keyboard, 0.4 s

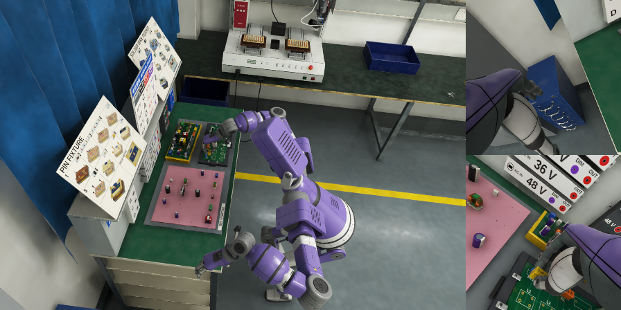R -54 1394 1306, -1 100 0, -99 -1 11, 9, tips 16 36 124, 23 60 125, 7 59 126, -10 41 57. L -7 1283 572, 0 100 0, 98 0 19, 96, tips 15 12 123, 21 -106 124, 4 -106 125, -13 -107 122. Base. Camera 1480, 4 73 68, 100 -6 0

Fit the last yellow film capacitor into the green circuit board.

R> d58 f5 w57 x9
